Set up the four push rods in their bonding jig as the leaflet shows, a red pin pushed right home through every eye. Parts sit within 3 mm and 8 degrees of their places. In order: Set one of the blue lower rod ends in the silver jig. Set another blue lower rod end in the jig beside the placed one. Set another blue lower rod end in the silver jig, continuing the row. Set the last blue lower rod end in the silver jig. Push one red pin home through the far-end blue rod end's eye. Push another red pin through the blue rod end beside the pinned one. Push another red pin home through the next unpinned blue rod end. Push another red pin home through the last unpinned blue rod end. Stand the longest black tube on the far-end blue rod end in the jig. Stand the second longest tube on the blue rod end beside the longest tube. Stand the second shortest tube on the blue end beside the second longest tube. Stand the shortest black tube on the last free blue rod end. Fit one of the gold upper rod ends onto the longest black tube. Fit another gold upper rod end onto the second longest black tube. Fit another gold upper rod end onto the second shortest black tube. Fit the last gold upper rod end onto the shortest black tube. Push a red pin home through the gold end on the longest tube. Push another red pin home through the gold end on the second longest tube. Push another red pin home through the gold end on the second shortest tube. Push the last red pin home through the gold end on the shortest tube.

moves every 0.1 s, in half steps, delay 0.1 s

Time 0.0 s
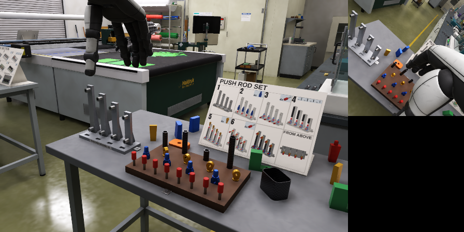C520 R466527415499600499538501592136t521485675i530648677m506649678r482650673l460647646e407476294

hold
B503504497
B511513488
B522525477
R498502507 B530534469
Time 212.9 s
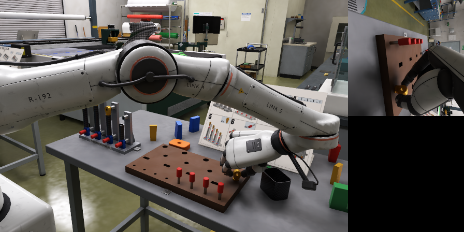C520 R554610430502576564400499505009t522544677i522587679m509561606r486557593l470556585e492521367

Rt501512497i502486496r500500496l501500496
Rt501513496m500500495r500500496
Rt501513496i502487496m500500495r500500496l501501496
Rr500500496
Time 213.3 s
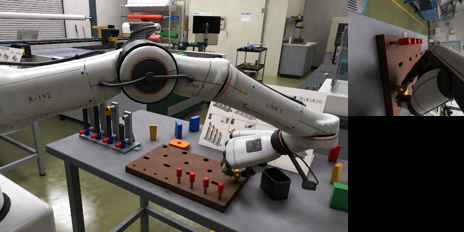C520 R554610430502576564400499505007t522545676i522585678m509562601r486557589l470556581e492521367

Ri502486496m500500496r500501496l501501497
R497494500m500500496r500501496l500501497
R497482500
R499468499m500500496r499501496l500501497
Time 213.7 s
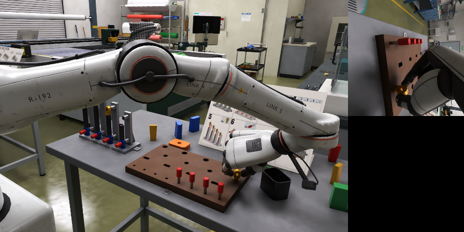C520 R554609430502576564400499505007t522545676i522585678m510562595r486558584l470557576e492521367

R497460497m500500496l500501497
R496456499
R497452500m500501497r500502498l500501498
R497456500
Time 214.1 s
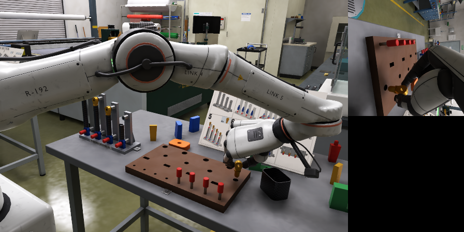C520 R554601430503576564400500505008t522545676i522585678m510562591r486558581l469559573e491516366

R497472500
R496490499
hold
hold
R497498500
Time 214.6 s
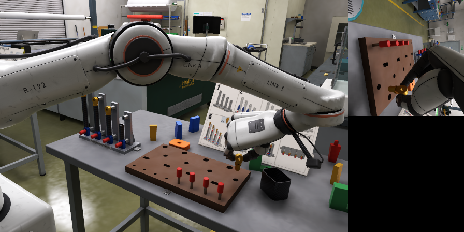C520 R554596430503576564400499505008t522545676i522585678m510563590r486560580l469559572e490513366

hold
R496498501
hold
R494496500
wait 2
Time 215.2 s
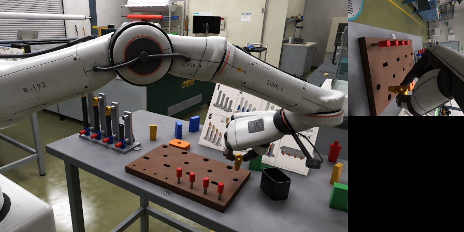C520 R554596430503576564400499505008t522545676i522585678m510563590r486560580l469559572e490513366

R494496500
R473484499500504500500
R449470498499506499500
R427462507499510499500
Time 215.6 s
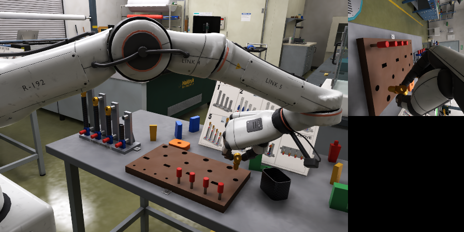C520 R552595430503576564400499506008t522545676i522584678m510563590r486560580l469559572e488509366

R414466517500512500500
R406472528500512500500
R402478538499510501500
R397482548499510501500
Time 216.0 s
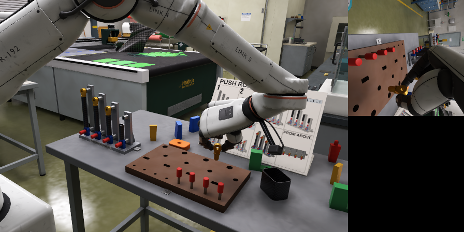C520 R535588434510576564401501515008t522545676i522584678m510563590r486560580l469559572e475486366

R399486550499512501500
R397484551500512500500
R400484548501512501500
R400484548501512501500
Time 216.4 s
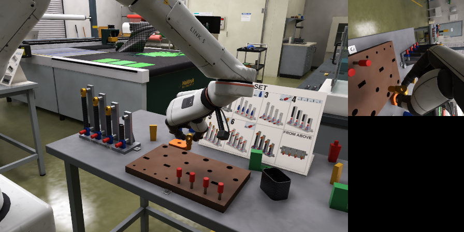C520 R513586445517577561403502525008t522545676i522584678m510563590r486560580l469559572e458472367

R399484550501512501500
R399482550500512503500
R400482551500512503500
R400482551501512501500
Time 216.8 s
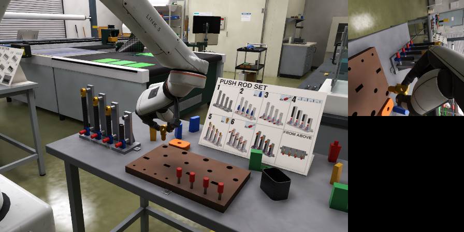C520 R492583455524578558406502535008t522545676i522584678m510563590r486560580l469559572e442463367

R400484551501510501500
R400484551501510501500
R399484552503512500500
R406484554504512501500
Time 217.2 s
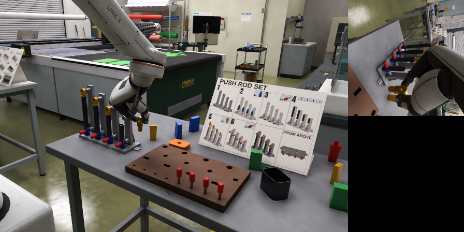C520 R471580466529578555410503543008t522545676i522584678m510563590r486560580l469559572e428458365

R417486556503510503500
R443492562501510501500
R467502566501508501500
R485512553503506503500
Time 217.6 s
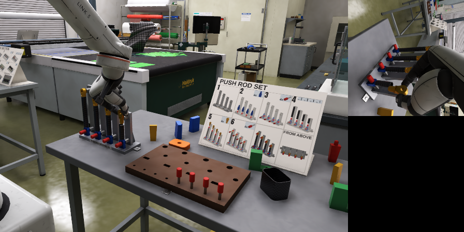C520 R454578478535578552415504552008t522545676i522585678m510563590r486560580l469559572e420456365

R495518531
R499514513
hold
hold
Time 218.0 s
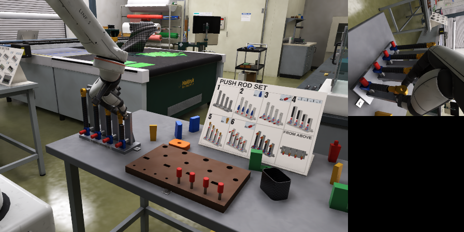C520 R452582485536578551416504554008t522545676i522585678m510563590r486560580l469559572e422458371

hold
hold
R500498500
hold
R501498499
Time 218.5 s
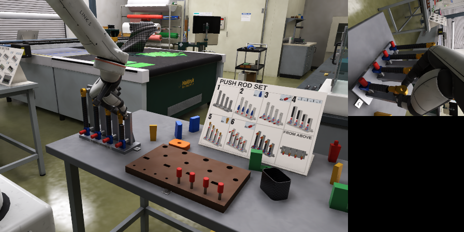C520 R452582486536578552416503554008t522545676i522585678m510563590r486560580l469559572e422458371

R503498497
hold
hold
R501500499
R501502499
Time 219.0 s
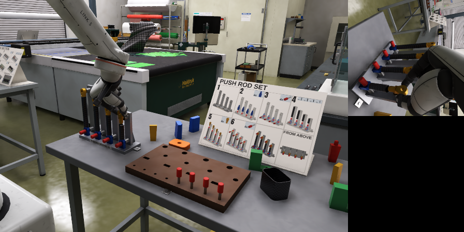C520 R453582486536578552416503554008t522545676i522584678m510563590r486560580l469559572e423458371

R501506499
R501512499
R500516497
R500516497
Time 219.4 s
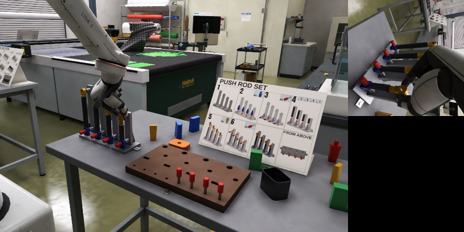C520 R453584486536578552416503554008t522545676i522584678m510563590r486560580l469559572e423458372

R500516497501500501500
R500516497
R501510499
R501502499
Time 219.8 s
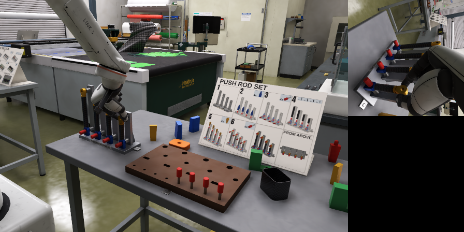C520 R453588486535578552416502554008t522545676i522584678m510563590r486560580l469559572e425460375

hold
hold
Rt501506499i501493498
R499500499500498500500t500499500i500499500
Ri500501500
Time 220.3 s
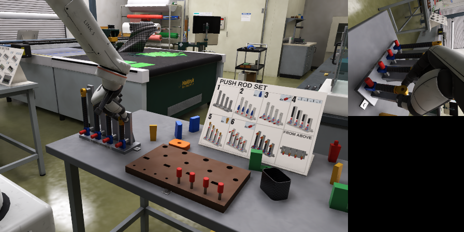C520 R453588486535578552416502554009t521544676i522585678m510563590r486560580l469559572e425460375

Rt500499500i500502500
Rt501499500i500502500
R501498499t500498500i499503500
Rt500491500i499511500m500501504r500500504l501498504
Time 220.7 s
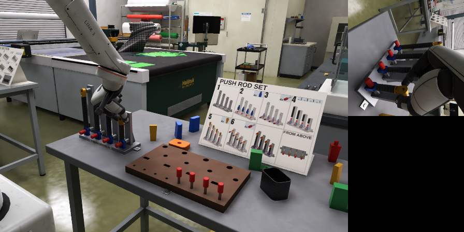C520 R453588486535578552415502553012t521542676i522587678m510563589r486560580l469559572e425460375

Rt500491500i499512499m499499506r500498505l500498504
R500498497t501494500m499496508r500497510l501497508
R500498494t500499500i500503500m499499509r500498508l500499505
Rm500501506r500500506l500500504
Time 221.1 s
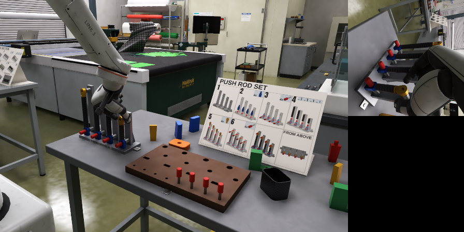C520 R453588486535578552415502553025t521533676i521599678m509561597r486557588l469556579e425460375

Rm500502505r500500503l501500502
Rm500500503r500500503l501500502
Rm500500503l501500502
R494488489m500500502l500500502
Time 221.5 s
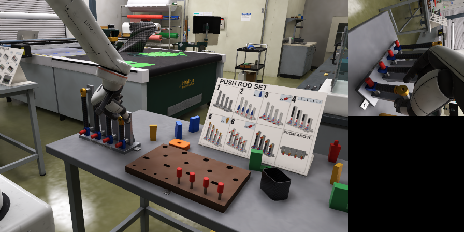C520 R453588485535578552415502553026t521534676i521600678m509562603r486557593l470556582e425460375

R483470472m500500502
R480460455500504500500l500499501
R486460445501508501500
R505472446504518501500
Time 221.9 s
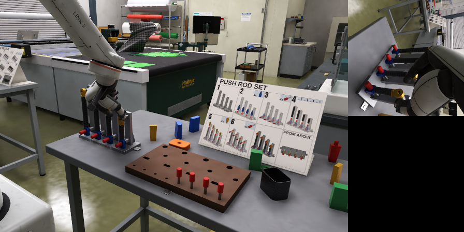C520 R450582479536578552416502555026t521534676i521600678m509561605r486557594l469556584e421457368

R528490449507534504500
R545506451507544507500
R554512453504548504500
R563514452503550503500
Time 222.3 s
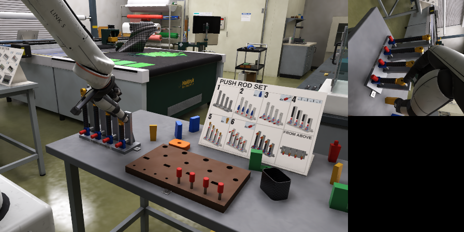C520 R457581468546577545434496575026t521534676i521600678m509561605r486557594l469555584e416454357

R567514454500550503500
R574516455500550503500
R580516458499548501500
R584516454499548501500
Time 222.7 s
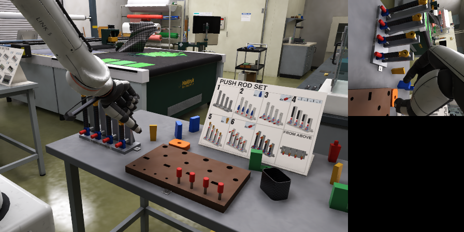C520 R473584457556578527465493594026t521534676i521600678m509561605r486557594l469555584e415454355

R584516445499550501500
R581516437497550500500
R577516432494546497500
R571516430494544494500
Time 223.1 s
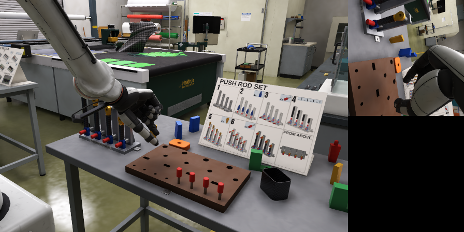C520 R490588444560580505501494600026t521534676i521600678m509561605r486557594l469555584e417454357

R568518427493544493500
R564518428490542493500
R554516441489534495500
R539510460491524494500
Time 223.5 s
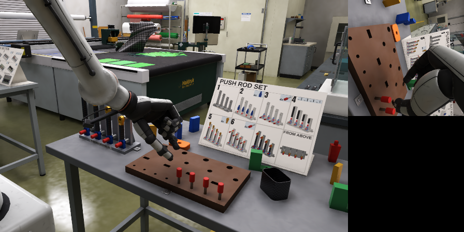C520 R504592428559579482531498595026t521534676i521600678m509561605r486557594l469555584e420455360

R520504480494512497500
R506500491497504497500
hold
hold
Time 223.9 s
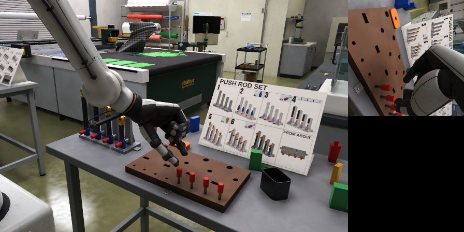C520 R508593424559577476538501593026t521534676i521600678m509561605r486557594l469555584e422456362

hold
hold
R501500501
hold
hold
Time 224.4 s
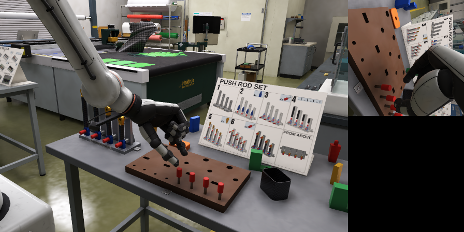C520 R508593424559577475538501593026t521534676i521600678m509561605r486557594l469555584e422456362

hold
R499518499t500503501i500496500
R499538499t500504501i500494500
R500544500t500504500i500494500
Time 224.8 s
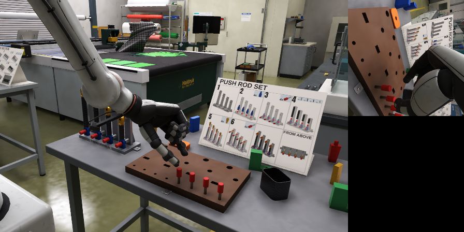C520 R508594424559577475538501593025t521534676i522599678m509561605r486557594l469555584e424456364

R500538500t500506500i500494500
R499534499t500506500i500494500
R499528499t500505500i500494500
R500514500t500505500i500494500
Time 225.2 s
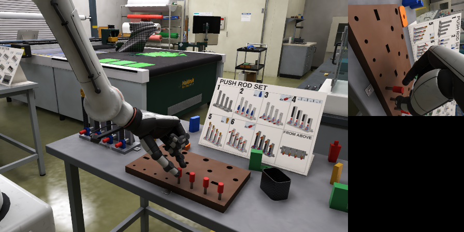C520 R508603424559577475538501592014t521541677i522591678m509561605r486557594l469555584e430459371

Rt500505500i500494500
R499498499t500505500i501494500
Rt500505500i501493500
Rt500506500i501493500
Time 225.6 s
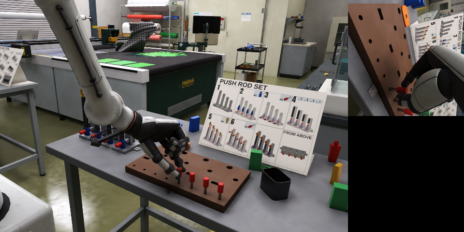C520 R508605424559577475538501593004t522547677i522584679m509562606r486557594l469555584e431460372

Rt500504498i500495498m500500499
Rt501509497i501491496m500500496r500501497l501501497
Rt501514495i502487494m500499495r500500496l501501496
Rt501515495i502487495m500500495r500500496
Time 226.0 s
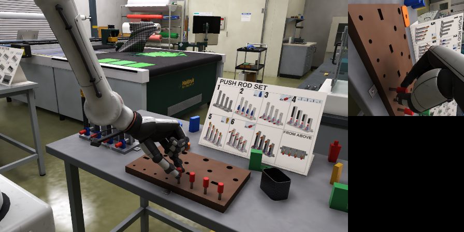C520 R508605424559577475538501593002t521548677i523581678m509562604r486557593l470556584e431460372

Ri502487496m500500495r500500496l501501496
Ri502486496m500500496r500500496
Rm500500496r500500496l501501497
Rm500500496r499501496l500501497
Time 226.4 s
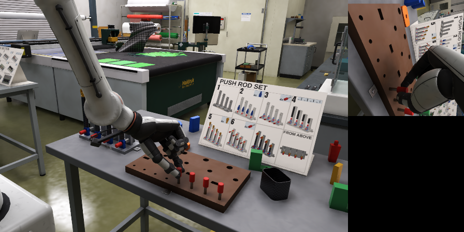C520 R508605424559577475538501593000t521550676i523581678m509562598r486557587l470557578e431460372

R499496499m500500496r499501496l500501497
R500484497m500500496r500501496l500501497
R500470497t502514496m500501496r500501497l500501497
R500460497
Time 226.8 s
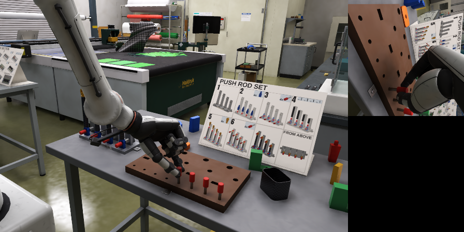C520 R508604424559577475538501593001t521550676i523581679m509562593r486558583l470558574e430460371

R499458499m500501497r499502498
R499454499
R499454499
R499470499
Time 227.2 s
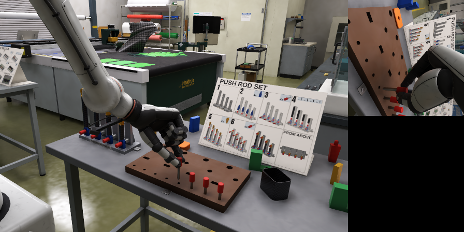C520 R508595424559577475538500593002t522549676i523581679m509564589r486560580l469559572e424456364

hold
R501500499
hold
R500496500501502501500
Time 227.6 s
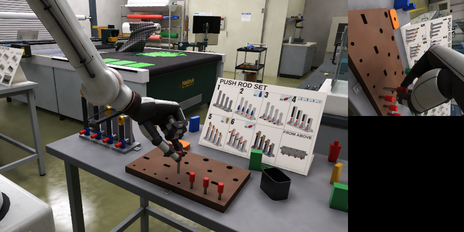C520 R508592424559577475538501593002t522549676i523581679m509564589r485560580l469559572e421455361

R493488504509508503500
R483476509518514507500
R472470515527520512500
R464466520533524515500
